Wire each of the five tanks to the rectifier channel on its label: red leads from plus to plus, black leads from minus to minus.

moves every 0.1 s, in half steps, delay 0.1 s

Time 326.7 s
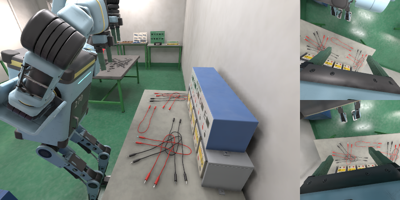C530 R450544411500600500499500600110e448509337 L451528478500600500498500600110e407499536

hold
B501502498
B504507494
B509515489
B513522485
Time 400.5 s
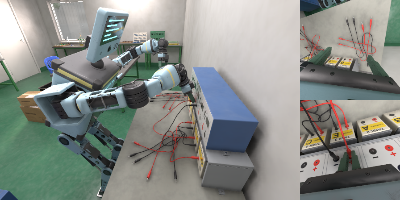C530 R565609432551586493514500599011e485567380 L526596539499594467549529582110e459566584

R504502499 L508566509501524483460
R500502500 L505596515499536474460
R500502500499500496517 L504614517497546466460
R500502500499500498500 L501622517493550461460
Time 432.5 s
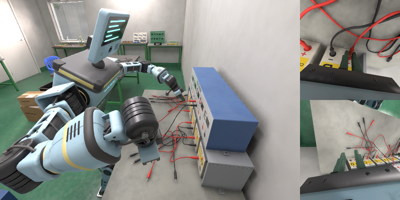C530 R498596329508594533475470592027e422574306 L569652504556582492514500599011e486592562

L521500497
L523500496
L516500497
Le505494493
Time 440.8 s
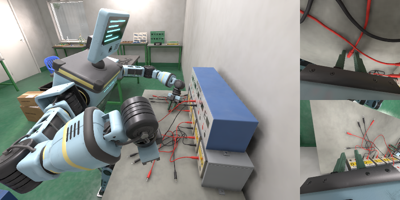C530 R497596329508594533475470592027e422574306 L536660481465586463571500430018e495600547

hold
hold
hold
L499472498498492501500e498480513
L500440500498482501500
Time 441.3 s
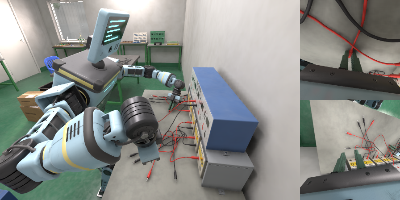C530 R497596329508594533475470592027e422574306 L536659481465586463572500431011e495600547

L501418504500462500500
L498414507501442502500
L498418510498432501500
L499430511498428501500e460464561
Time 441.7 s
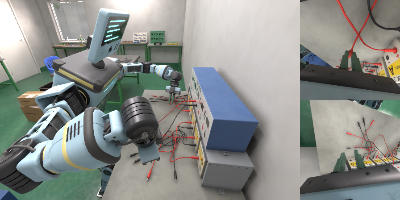C530 R497596329508594533475470592027e422574306 L536642482480586453591499459011e490592557

L500436513498428501500e460462552
L500436513498428501500e462464545
L499438514498428501500e466466537
L499440517500428503500e469470532
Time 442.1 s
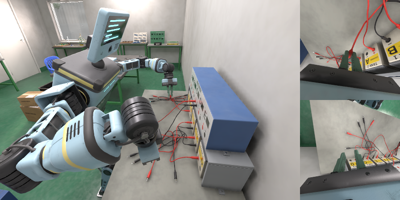C530 R497597329508594533475470592027e422574306 L536627485508586449599499514011e481584569

L500436518500428503500e477464519
L499440517498426504500
L500436518498426501500
L498442520500428503500
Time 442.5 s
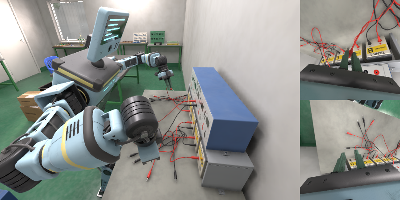C530 R497596329508594533475470592027e422573306 L536613488533586460577500564011e476577574

L511444522498428501500
L531458521498428501500e523470472
L568492518498440501500e534482463
L598524513500456500500e545498451
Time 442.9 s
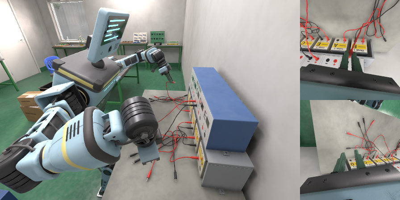C530 R497596329508594533475470592027e422574306 L539603493548585480538500592011e478570571

L593538507500472500500e540506455
L569536501500484500500
L541520496
L521506497500498500500
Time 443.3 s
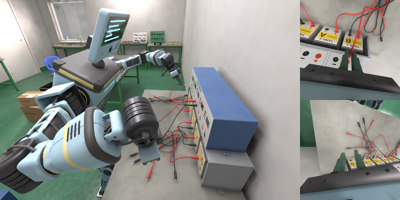C530 R498596329508594533475470592027e422574306 L559610495551586493514500599011e486571562

L510502499
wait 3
L500500500
hold
hold
L516498497
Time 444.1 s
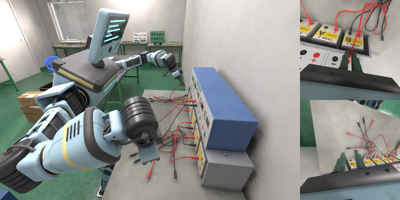C530 R497596329508594533475470592027e422574306 L561610494551586493514500599011e488571560

L529498497498500501500
L529498497
L523498496
L520498496
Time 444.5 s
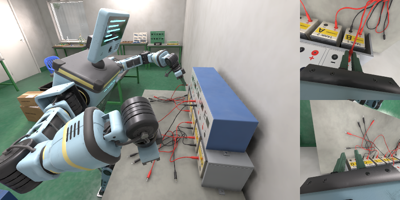C530 R498596329508594533475470592027e422574306 L565610494550586493514501599011e489572558

L520500499
L523500496
L525500495
L526500496
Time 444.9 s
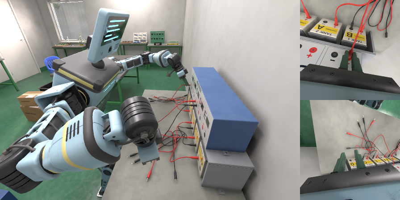C530 R497596329508594533475470592027e422574306 L569610493550586493514500599011e491572555

L530500495
L526500496
hold
hold
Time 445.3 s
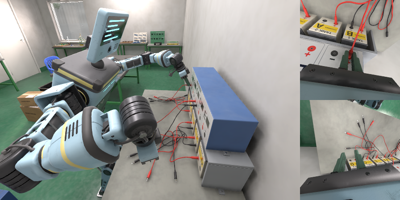C530 R497596329508594533475470592027e422574306 L571610493548587493514500599011e493572552

L513500500
L504500499e493494511
L502500499
L500500500499500496517
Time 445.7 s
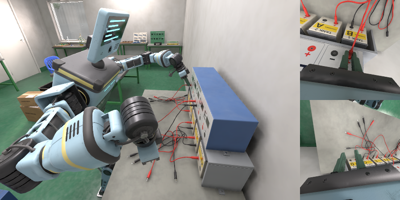C530 R497596329508594533475470592027e422574306 L571610493550587493514500599011e492571553

hold
hold
hold
L497496500500502500500
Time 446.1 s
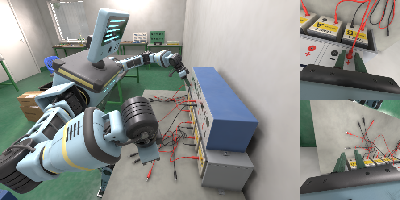C530 R498596329508594533475470592027e422574306 L571610493551586493514500599028e492571554

L483476501500506500500
L465456506500516500500
L447460511500538500500
L435478519502558499500
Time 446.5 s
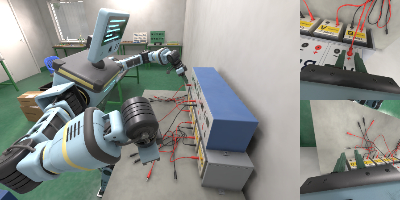C530 R498596329508594533475470592027e422574306 L566604493550586488524500597028e490570557

L437506522502568499500
L443528522500572500500e453526559
L446538523500572500500e457526548
L446538523500572500500e465526536
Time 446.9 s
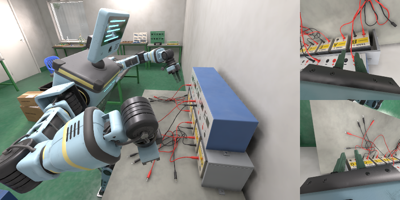C530 R497596329508594533475470592027e422574306 L552606498537586465569500573028e480574570

L444538524502574499500
L446538526500574497500
L444540527500574500500
L444536530502572499500
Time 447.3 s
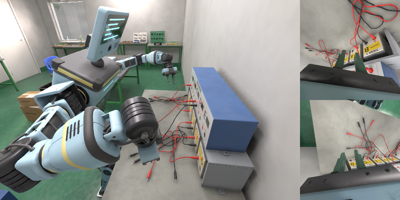C530 R497596329508594533475470592027e422573306 L540615503513586450597500525028e473579577

L444536530502572499500
L444536530502574499500
L442538531502574499500e498508501
L444540532502574499500e504504499
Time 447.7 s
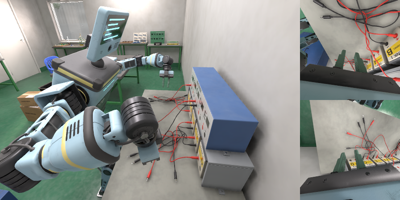C530 R497596329508594533475470592027e422573306 L527623510484586451595500469028e471583578

L446536535502572499500
L446536535500572500500
L446536535500574500500
L447540537502574499500
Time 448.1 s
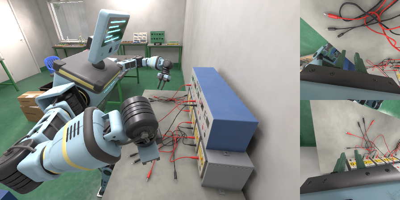C530 R497596329508594533475470592027e422574306 L515631518461586466565500424028e471585578

L449538539502572499500e496508501
L449538539502572499500e493506504
L453542537502570499500e495504504
L459546532500562500500
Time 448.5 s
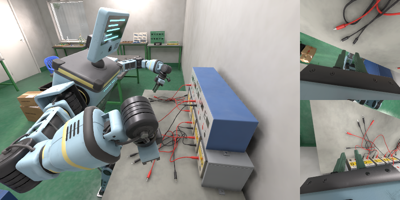C530 R498596329508594533475470592027e422573306 L504638525450586489521500402028e471588578

L474542522500544500500
L486540512500526500500
L494528505500512500500
L498514501500504500500
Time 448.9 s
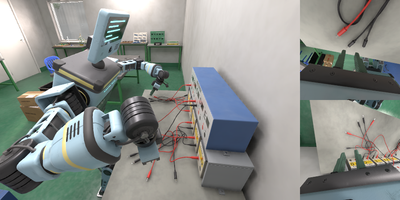C530 R497596329508594533475470592027e422574306 L498648531449586508485499401028e470590579

hold
hold
hold
L499504498500512500500
L497508500502528499500
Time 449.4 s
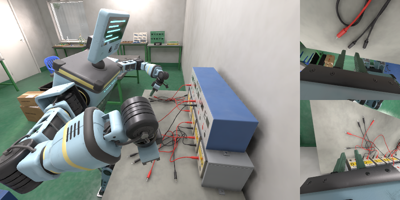C530 R497596329508594533475470592027e422574306 L498649531449586508484500401028e470591578

L494510500502538499500
L494514500500542500500
L497524500500534500500
L498534501500522500500
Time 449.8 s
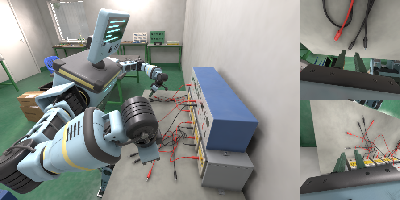C530 R497596329508594533475470592027e422574306 L497652531453586521458500409028e473592576

L498538501500512500500
L500534500500504500472
L500520500
hold
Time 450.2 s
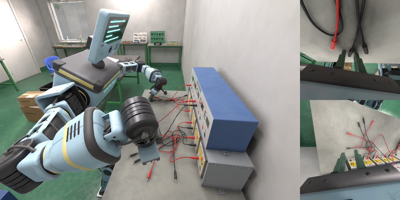C530 R497596329508594533475470592027e422574306 L496659531456586527449500414019e474595575

hold
hold
hold
L498478494499492498500e497482505
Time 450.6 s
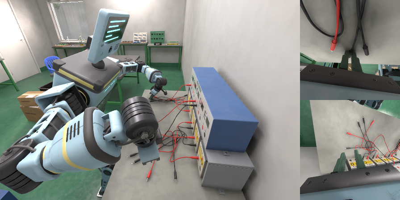C530 R497596329508594533475470592027e422574306 L497659531456586527449501414011e474595575

L498450488499480498500
L505434472498458501500
L508436454500440503500
L513448441498430501500
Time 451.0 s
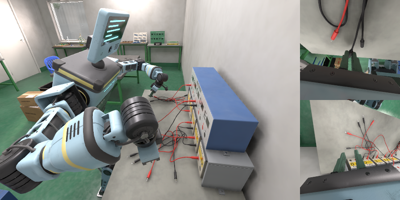C530 R497596329508594533475470592027e422574306 L497650528452586518464500407011e474591576

L515464437498428501500
L515472437498428501500
L518476438498428501500e498492501
L519480439498426501500e495492504
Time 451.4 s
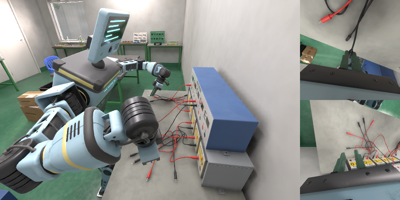C530 R497596329508594533475470592027e422574306 L501641513450586488524500403011e475590575

L519482439500426500500e492494506
L520484438500428500500e492496506
L522486439498428501500e492496506
L523488441498426501500e491496508
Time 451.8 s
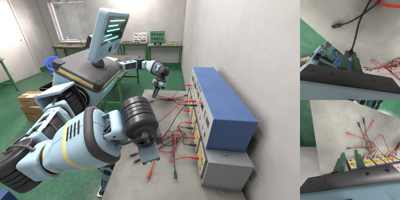C530 R497596329508594533475470592027e422574306 L505637499464586463572500430011e473589576

L524488442498426501500e494496505
L524488445498428501500e498494501
L523490446498428501500e503494497
L525488447500428500500e509490495
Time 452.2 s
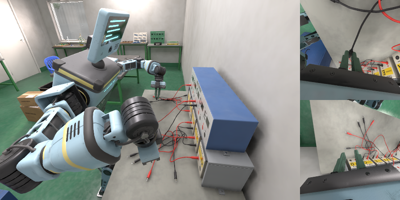C530 R497596329508594533475470592027e422574306 L511635486489586450598500479011e472588577

L524488448500430500500
L522490452498432501500
L521490453498432501500
L522490455498432501500e543506455
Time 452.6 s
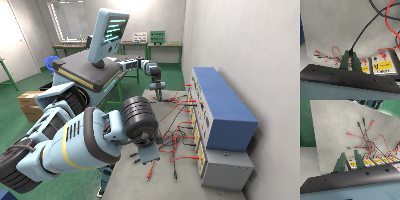C530 R497596329508594533475470592027e422574306 L516632475517586451595499532011e476586574

L523490454498430501500e551514443
L528494455498428501500
L532498457498428501500
L551520461500432503500
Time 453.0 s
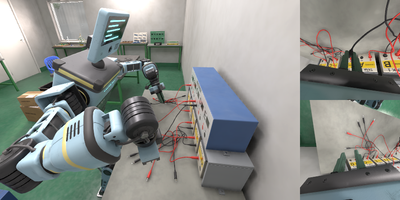C530 R497596329508594533475470592027e422574306 L522631465539586466566500575011e487588562

L578550468500438503500
L594574478498448501500e531534429
L599584486499460498500e520536441
L591574493499470498500e514534449
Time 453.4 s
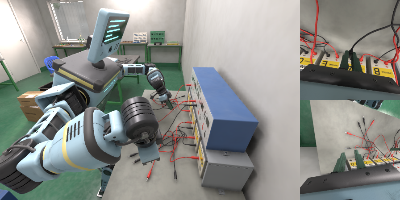C530 R498596329508594533475470592027e422574306 L539642458549586486528500596011e497593544

L580556495500478500500
L557534496500486500500
L536514499
L518504500
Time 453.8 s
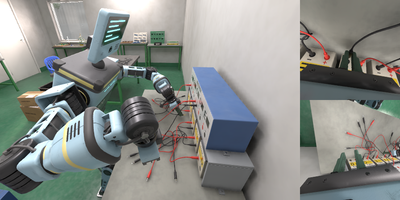C530 R498596329508594533475470592027e422574306 L554653457552585493514500599011e500599534

L508502501
hold
L500500500
hold
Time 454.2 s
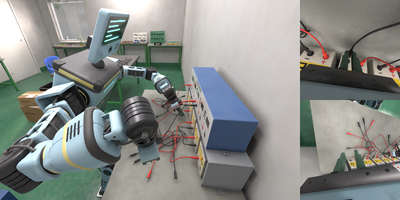C530 R498596329508594533475470592027e422574306 L556653457552585493514500599011e500599533

hold
hold
L516498497500500503500
L530498495
L529498497
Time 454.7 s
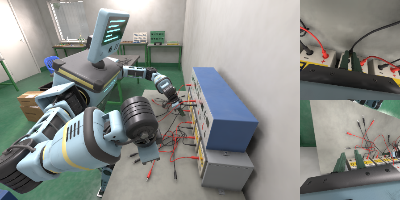C530 R497596329508594533475470592027e422574306 L557653457551586493514500599011e500599532

L521500497
L520500496
L520500496
L521500497
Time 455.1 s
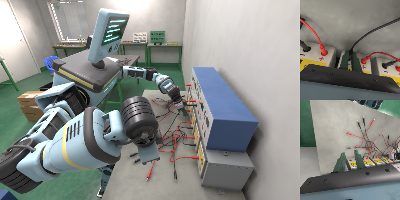C530 R497596329508594533475470592027e422574306 L563653456550586493514500599011e501599529

L526500496
L527500495
L531500497e504492486
L524500498
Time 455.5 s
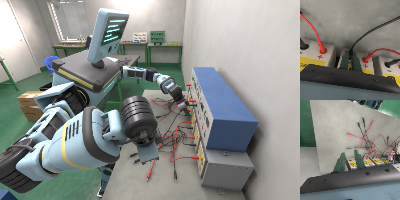C530 R497596329508594533475470592027e422574306 L566653456549587494514500599011e501599526

L524500498
L523500496498500494500
hold
L520500499
